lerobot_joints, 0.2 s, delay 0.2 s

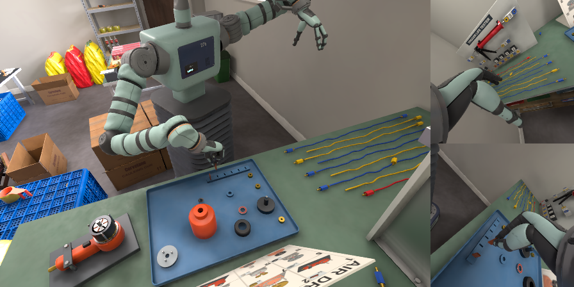R joints 22 49 -11 115 102 -94 -2, 427 -228 89, 0 0 -100, 41 91 0, 0, tips 12 32 105, 14 42 105, 6 37 54. L joints 93 85 -54 124 115 -103 94, 455 234 362, 0 0 -100, -100 0 0, 81, tips 13 10 103, 18 -89 104, 3 -90 105. Torso joints 250. Base. Camera 846 -544 609, -61 47 -64, 67 73 -10
{"right_j1.pos": 22.4, "right_j2.pos": 49.0, "right_j3.pos": -11.1, "right_j4.pos": 114.7, "right_j5.pos": 102.4, "right_j6.pos": -94.2, "right_j7.pos": -1.6, "right_grip.pos": 0, "right_thumb_x.pos": 12.3, "right_thumb_y.pos": 31.8, "right_thumb_z.pos": 104.6, "right_index_x.pos": 14.1, "right_index_y.pos": 41.9, "right_index_z.pos": 105.0, "right_middle_x.pos": 5.7, "right_middle_y.pos": 36.8, "right_middle_z.pos": 53.9, "left_j1.pos": 92.8, "left_j2.pos": 85.1, "left_j3.pos": -54.4, "left_j4.pos": 123.7, "left_j5.pos": 115.0, "left_j6.pos": -102.5, "left_j7.pos": 94.4, "left_grip.pos": 100, "left_thumb_x.pos": 12.7, "left_thumb_y.pos": 10.3, "left_thumb_z.pos": 103.3, "left_index_x.pos": 17.8, "left_index_y.pos": -89.1, "left_index_z.pos": 104.3, "left_middle_x.pos": 3.4, "left_middle_y.pos": -89.5, "left_middle_z.pos": 105.2, "t1.pos": 250.1, "forward.pos": 0.0, "left.pos": 0.0, "turn_left.pos": 0.0}

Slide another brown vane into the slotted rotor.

{"right_j1.pos": 24.3, "right_j2.pos": 58.8, "right_j3.pos": -5.3, "right_j4.pos": 121.5, "right_j5.pos": 103.3, "right_j6.pos": -93.1, "right_j7.pos": 19.9, "right_grip.pos": 0, "right_thumb_x.pos": 15.2, "right_thumb_y.pos": 46.1, "right_thumb_z.pos": 99.5, "right_index_x.pos": 16.0, "right_index_y.pos": 34.4, "right_index_z.pos": 101.0, "right_middle_x.pos": 5.7, "right_middle_y.pos": 37.8, "right_middle_z.pos": 53.0, "left_j1.pos": 92.6, "left_j2.pos": 85.0, "left_j3.pos": -54.5, "left_j4.pos": 123.7, "left_j5.pos": 114.8, "left_j6.pos": -102.4, "left_j7.pos": 94.4, "left_grip.pos": 100, "left_thumb_x.pos": 12.7, "left_thumb_y.pos": 10.3, "left_thumb_z.pos": 103.3, "left_index_x.pos": 17.8, "left_index_y.pos": -89.1, "left_index_z.pos": 104.3, "left_middle_x.pos": 3.4, "left_middle_y.pos": -89.5, "left_middle_z.pos": 105.2, "t1.pos": 250.9, "forward.pos": 0.1, "left.pos": 0.0, "turn_left.pos": 0.0}
